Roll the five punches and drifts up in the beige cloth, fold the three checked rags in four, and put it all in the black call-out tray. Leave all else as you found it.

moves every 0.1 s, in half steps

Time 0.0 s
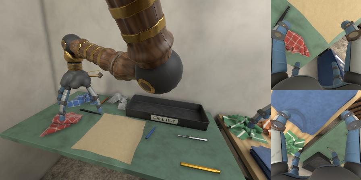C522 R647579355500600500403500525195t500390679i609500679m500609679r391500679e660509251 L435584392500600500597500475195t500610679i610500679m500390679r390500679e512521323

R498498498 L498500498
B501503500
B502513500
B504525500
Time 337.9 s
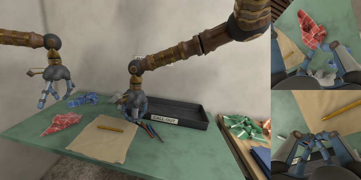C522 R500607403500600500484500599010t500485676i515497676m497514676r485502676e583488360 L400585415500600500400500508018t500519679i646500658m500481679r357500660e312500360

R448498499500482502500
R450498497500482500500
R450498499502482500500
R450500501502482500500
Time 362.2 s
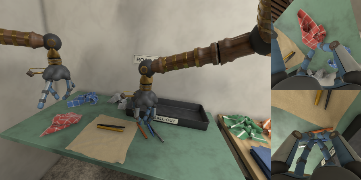C522 R514606400500600500562500579019t500481679i520500679m500520679r480500679e595497347 L400585415500600500400500508018t500519679i646500658m500481679r357500660e312500360

R500472496500526500500e504498496
R500474496500528500500e504502494
R500476496500526500500e504502494
R500480496500520500500e502500498
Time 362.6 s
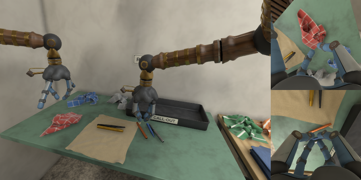C522 R514601400500600500575500566019t500481679i520500679m500520679r480500679e596496345 L400585415500600500400500508018t500519679i646500658m500481679r357500660e312500360

R500486498500514500500
R500494498500508500500
hold
hold
Rt500499500m500501500r499500500
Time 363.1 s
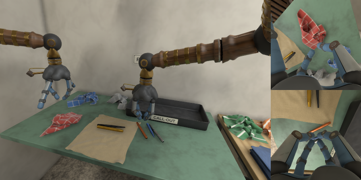C522 R514599400500600500579500561019t500481679i520500679m500520679r480500679e596496345 L400585415500600500400500508018t500519679i646500658m500481679r357500660e312500360

Rt500487505i517500506m500513505r483500506
Rt500458509i560500509m500542509r448500510
Rt500433505i593500498m500565506r408500498
Rt500426496i600500480m500576496r399500480
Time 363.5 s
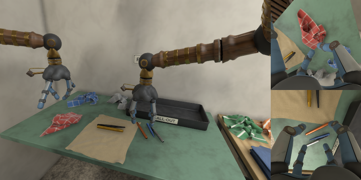C522 R514599400500600500579500561117t500429688i587500687m500566688r417500688e596496345 L400585415500600500400500508018t500519679i646500658m500481679r357500660e312500360

Rt500450492i567500476m500556491r428500476
Rt500473493i534500482
Ri514500490r484500489
Ri513500490r487500490
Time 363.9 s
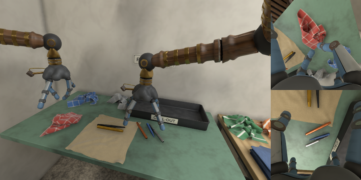C522 R514599400500600500579500561195t500390680i638500664m500609679r362500664e596496345 L400585415500600500400500508018t500519679i646500658m500481679r357500660e312500360

Rt500499499
Rt500506499m500497500
Rt500512499m500491500
R502500498t500512500m500488500
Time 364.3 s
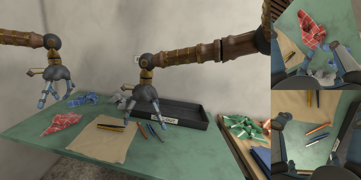C522 R514599400500600500579500561185t500399679i646500658m500603679r354500658e596496345 L400585415500600500400500508018t500519679i646500658m500481679r357500660e312500360

R502502498t500510500m500489500
R500504498t500507500m500489500
R500506498t500505500m500489500
R502506496t500505500m500488500
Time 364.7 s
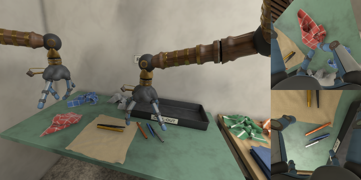C522 R514600400500600500579500561162t500408679i646500658m500589679r354500658e596497345 L400585415500600500400500508018t500519679i646500658m500481679r357500660e312500360

R502504496t500506500m500489500
R500504498t500507500m500488500
R500504498t500508500m500488500
R502504498500502500500t500508500m500488500
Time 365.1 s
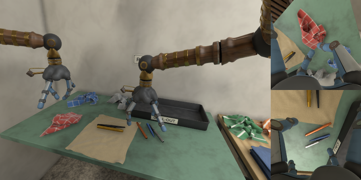C522 R513602400500600500579500561139t500417679i646500658m500575679r354500658e596498345 L400585415500600500400500508018t500519679i646500658m500481679r357500660e312500360

R502504498t500508500m500488500
R502506498t500508500m500488500
R500506498t500508500m500488500
R500504498t500508500m500488500
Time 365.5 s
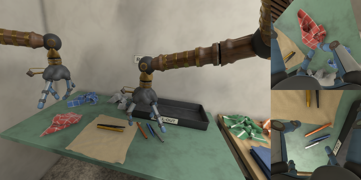C522 R513603400500600500580500560116t500426679i646500658m500562679r354500658e595499345 L400585415500600500400500508018t500519679i646500658m500481679r357500660e312500360

R502504498t500509500m500488500
R502504498t500512500m500488500
R500504498t500512500m500488498
R500504498t500512500m500488493
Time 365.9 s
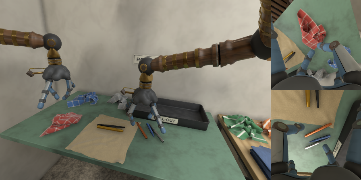C522 R513604400500600500580500560088t500440679i646500658m500548678r354500658e595499345 L400585415500600500400500508018t500519679i646500658m500481679r357500660e312500360

R502506496t500512500m500488489
R502506496t500512500m500489487
R502504498502502500500t500512495m500488490
R500504500t500512490m500489494
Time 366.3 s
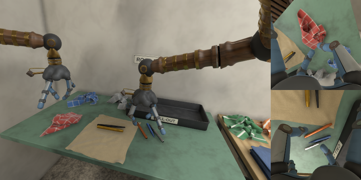C522 R514606400500600500580500559058t500455676i646500658m500533664r354500658e595500344 L400585415500600500400500508018t500519679i646500658m500481679r357500660e312500360

R500504498t500511488m500489498
R502504498t500512488m500494499e496498506
R502504498t500511493m500496500
R502504498
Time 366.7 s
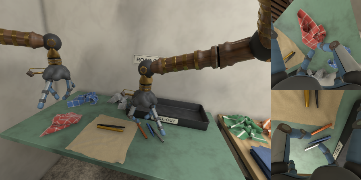C522 R514607400500600500580499560035t500470663i646500658m500525663r354500658e595500345 L400585415500600500400500508018t500519679i646500658m500481679r357500660e312500360

R502504498t500506499
R502504498t500504500
R500506498t500499501m500499499
R500506498500502502500t500497499i499500501m500496497r501500501
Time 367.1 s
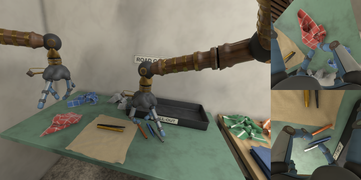C522 R514608400500600500580499560031t500474663i646500658m500524663r354500658e594501345 L400585415500600500400500508018t500519679i646500658m500481679r357500660e312500360

R502504498t500502500i500500499m499500500r500500499
R502504498500500500500m500501501
R500504496
R500504496t500502500i505500496r495500496
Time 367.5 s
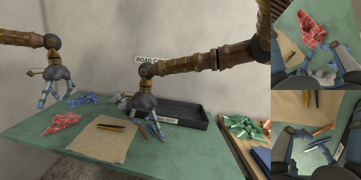C522 R514609400500600500581500559028t500476663i641500662m500524663r359500662e594502344 L400585415500600500400500508018t500519679i646500658m500481679r357500660e312500360

R502504498i505500496r495500496
R502506498
R500506498500502500500
R500504498
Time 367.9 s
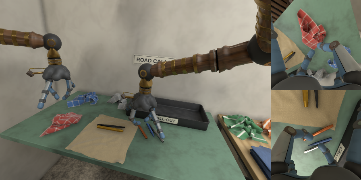C522 R514611400500600500581500558028t500476663i646500658m500524663r354500658e594503344 L400585415500600500400500508018t500519679i646500658m500481679r357500660e312500360

R502504498
R502504498
R502504498
R502504498
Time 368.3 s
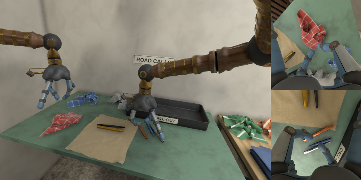C522 R514612400500600500581500558028t500476663i646500657m500524663r354500657e593504344 L400585415500600500400500508018t500519679i646500658m500481679r357500660e312500360

R502504498
R500502498
hold
hold
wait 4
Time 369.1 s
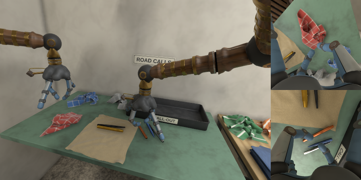C522 R514612400500600500581500558028t500476663i646500657m500524663r354500657e593504344 L400585415500600500400500508018t500519679i646500658m500481679r357500660e312500360

R502504498
R502510498
R500518498e492508504
R500522498e492508504
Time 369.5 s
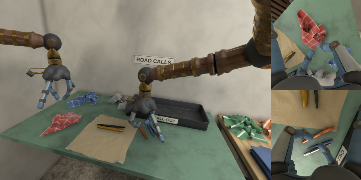C522 R514616400500600500581500558028t500476663i646500657m500524663r354500657e592505344 L400585415500600500400500508018t500519679i646500658m500481679r357500660e312500360

R500524498e490512503
R502524498e490514501
R500524498e490514499
R500522498e490514501
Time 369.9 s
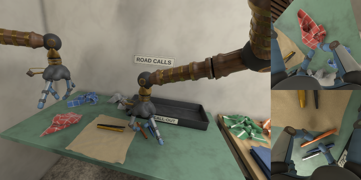C522 R514621401500600500581500558028t500476663i646500657m500524663r354500657e591508344 L400585415500600500400500508018t500519679i646500658m500481679r357500660e312500360

R502518498e492512502
R500512498e494508502
hold
R502502498
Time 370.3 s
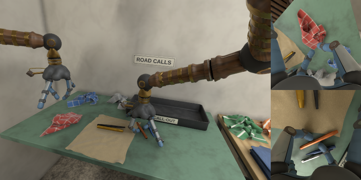C522 R514623401500600500581500558028t500476663i646500657m500524663r354500657e590509344 L400585415500600500400500508018t500519679i646500658m500481679r357500660e312500360

R502502498
hold
Rt500503500m500498500
Rt500505500m500495500
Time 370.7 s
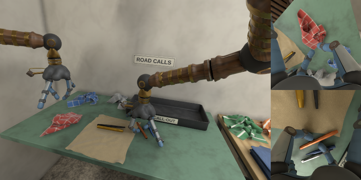C522 R514623401500600500581499558025t500478663i646500657m500523662r354500657e590509344 L400585415500600500400500508018t500519679i646500658m500481679r357500660e312500360

Rt500505500
Rt500505500m500496501
Rt500505500m499496501
R502498498t500505500m499496501
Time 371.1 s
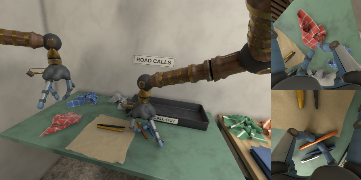C522 R514624401500600500581500559015t500483663i646500657m501517663r354500657e590510344 L400585415500600500400500508018t500519679i646500658m500481679r357500660e312500360

Rt500505500m499495500
Rt500505500m500500499
Rt500501499i499500500m500497498r501500501
Rt500503496i497500503m500494495r503500503
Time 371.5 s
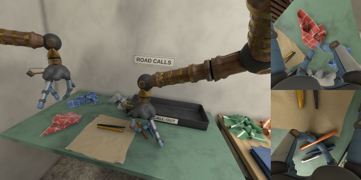C522 R514623401500600500581500558010t500487664i645500658m500516663r354500658e590509344 L400585415500600500400500508018t500519679i646500658m500481679r357500660e312500360

R502502498i493500506m500492495r508500506
Rt500504497i492500506r509500507
Ri491500507r508500506
Ri492500506r508500506
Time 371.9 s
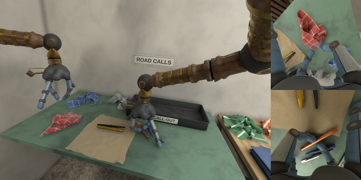C522 R514624401500600500581500558009t500486663i633500668m500515663r363500665e590510344 L400585415500600500400500508018t500519679i646500658m500481679r357500660e312500360

R500500498i496500503r508500505
Ri497500502r508500505
Rr508500505
Rr508500505
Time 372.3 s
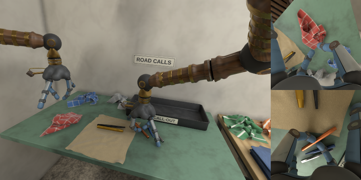C522 R514624401500600500581500558008t500487663i632500669m500515663r369500669e590510344 L400585415500600500400500508018t500519679i646500658m500481679r357500660e312500360

hold
Ri495500503r508500505
hold
Rm499495497r508500505
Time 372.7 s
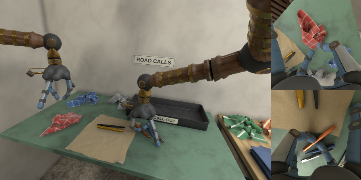C522 R514623401500600500581500558007t500487662i631500670m500514662r372500671e590509344 L400585415500600500400500508018t500519679i646500658m500481679r357500660e312500360

R496502494i494500504r508500505
R493502490
R489502489
R487504489i496499502m500494497r506499503
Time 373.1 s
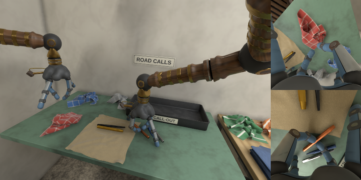C522 R512623400501600500581500558007t500488662i629501671m500514663r373502672e590510344 L400585415500600500400500508018t500519679i646500658m500481679r357500660e312500360

R490504491
hold
Ri494499504m500494496r507498504
Rt500504497i493499504
R502498498500500500500
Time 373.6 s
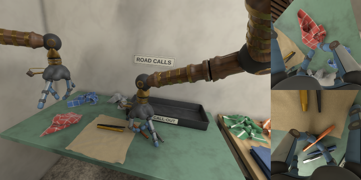C522 R511623399501600500581500558007t500487663i629501671m500514663r374502672e589510345 L400585415500600500400500508018t500519679i646500658m500481679r357500660e312500360

Ri495499503
Ri495500503
R500502496
R502498498
hold
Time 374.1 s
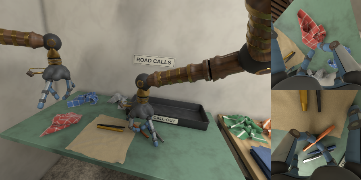C522 R512622400501600500581500559007t500487663i626500672m500514663r377500674e589510345 L400585415500600500400500508018t500519679i646500658m500481679r357500660e312500360

hold
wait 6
Rt500503498i499500500m500495496r501500500
Rt500499499i507500495m500499498r492500495
Rt500494500i510500494m500505499r489500493
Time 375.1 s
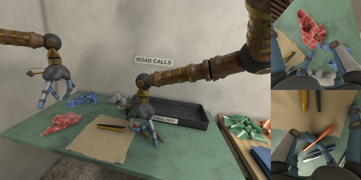C522 R512622400501600500581500559007t500487663i626500672m500513663r376500673e589510345 L400585415500600500400500508018t500519679i646500658m500481679r357500660e312500360

Rt500492500i518500487m500508500r479500486
Rt500493501i515500489
Rr488500490
Ri505500496
Rr496500496
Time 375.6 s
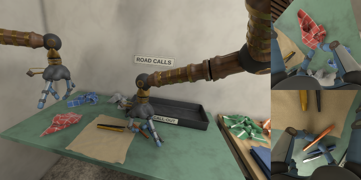C522 R512623400501600500581500558022t500479663i644500659m500521663r358500661e589510345 L400585415500600500400500508018t500519679i646500658m500481679r357500660e312500360

hold
hold
R498504496
R496510494500502502500
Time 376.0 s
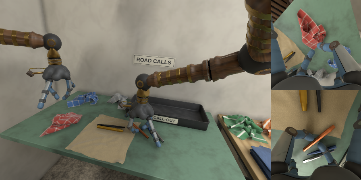C522 R511623399500600500581500558023t500479663i646500658m500521663r358500661e589510345 L400585415500600500400500508018t500519679i646500658m500481679r357500660e312500360

R498510494
R502506496502500500500
R502504498
R500504498
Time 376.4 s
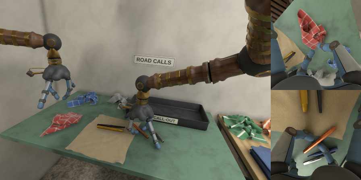C522 R511625399500600500581500558022t500479663i646500658m500521663r358500661e589511344 L400585415500600500400500508018t500519679i646500658m500481679r357500660e312500360

R500506498
hold
Rt500499501
Rt500498501
hold
Rt500498502m500501502
Rt500501502m500499502r496500497
Rt500503501m500496501
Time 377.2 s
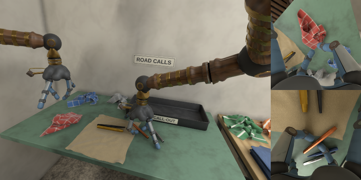C522 R511625399500600500581500558021t500480662i646500658m500521662r357500661e589512344 L400585415500600500400500508018t500519679i646500658m500481679r357500660e312500360

R502504498t500504501
R502502498t500504501m500500501
Rt500504501m500502501
Rt500504501
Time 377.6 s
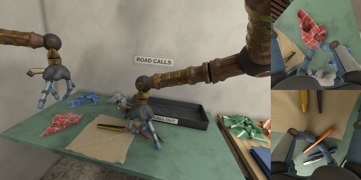C522 R511625399500600500581500558013t500485662i646500658m500518662r354500658e589512344 L400585415500600500400500508018t500519679i646500658m500481679r357500660e312500360

Rt500504500
R502500498t500504500
Rt500501499i499500501m500498499r501500501
Rt500502498i496500503m500494497r505500504
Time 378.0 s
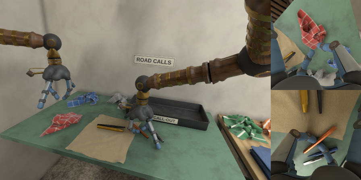C522 R511625399500600500581500558011t500488662i646500658m500519662r354500658e589512344 L400585415500600500400500508018t500519679i646500658m500481679r357500660e312500360

Ri493500506m500493496r507500506
Ri492500506r508500506
Rt500503498i492500506m500495497r508500506
Ri492500506r508500506
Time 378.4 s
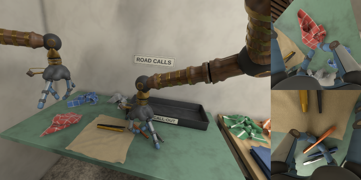C522 R511625399500600500581500558009t500488662i638500664m500517662r361500664e589512344 L400585415500600500400500508018t500519679i646500658m500481679r357500660e312500360

Ri492500506r508500506
R502502498i492500506
Ri492500506r508500506
R500498498
R500496498
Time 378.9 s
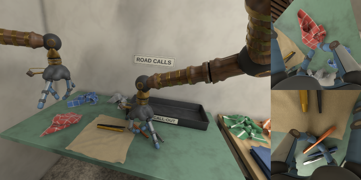C522 R511624399500600500581500558009t500488662i636500666m500517662r364500666e589512344 L400585415500600500400500508018t500519679i646500658m500481679r357500660e312500360

R502496498i492500505r508500505
R502490498i492500505r508500505
R502484496i492500505r508500505
R500482496i492500505r508500505
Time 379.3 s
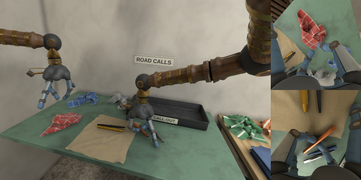C522 R511622399500600500581500558009t500488662i628500671m500517662r372500671e590511344 L400585415500600499400500508018t500519679i646500658m500481679r357500660e312500360

R500478498i493500504r508500504
R500474498
R500474498
R502484498i498500501r505500502
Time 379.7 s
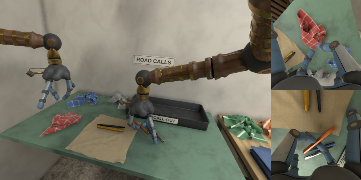C522 R511618399500600500581500558009t500488662i621500675m500517662r380500675e591509344 L400585415500600500400500508018t500519679i646500658m500481679r357500660e312500360

R502492498
Re498494506
hold
hold
